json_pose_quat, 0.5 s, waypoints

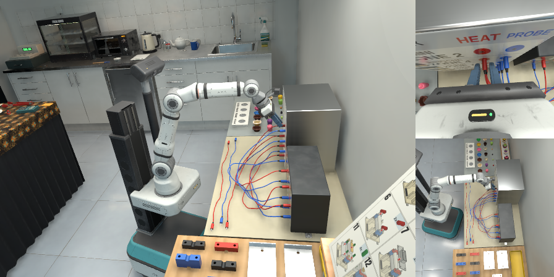R 646 219 228, 55 17 -82, 30 -95 0, 21. Base. Camera 998 -1059 909, -45 75 -49, 88 46 -11
{"arm": {"position": [0.646, 0.219, 0.228], "rotation": [0.047, -0.942, -0.146, -0.299], "gripper": 0.021}, "base": [0.000, 0.000, 0.000]}

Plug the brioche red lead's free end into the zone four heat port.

{"arm": {"position": [0.619, 0.153, 0.249], "rotation": [0.019, -0.952, -0.060, -0.300]}}
